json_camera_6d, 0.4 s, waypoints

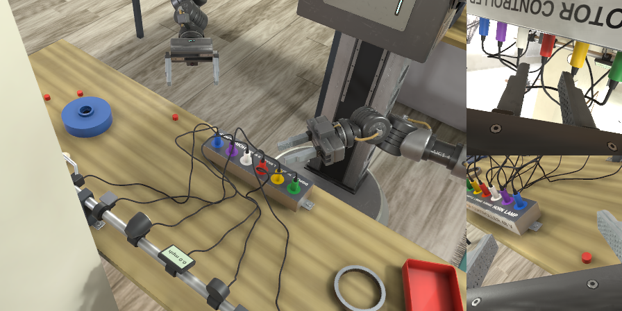R -105 -196 1143, 6 90 -43, -100 3 -8, 110. L 121 -7 1014, -95 31 -7, 28 71 -64, 33. Base. Camera 826, 4 -67 -74
{"right": {"position": [-0.105, -0.196, 1.143], "rotation": [0.064, -0.430, -0.901, -0.996, 0.028, -0.085], "gripper": 0.110}, "left": {"position": [0.121, -0.007, 1.014], "rotation": [0.145, 0.630, 0.763, 0.282, 0.713, -0.642], "gripper": 0.033}, "base": [0.000, 0.000, 0.000]}

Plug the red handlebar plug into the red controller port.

{"right": {"position": [-0.105, -0.196, 1.143], "rotation": [0.063, -0.432, -0.900, -0.997, 0.023, -0.080], "gripper": 0.110}, "left": {"position": [0.189, -0.031, 0.986], "rotation": [0.271, 0.615, 0.740, 0.148, 0.733, -0.664], "gripper": 0.095}, "base": [-0.001, 0.000, 0.000]}
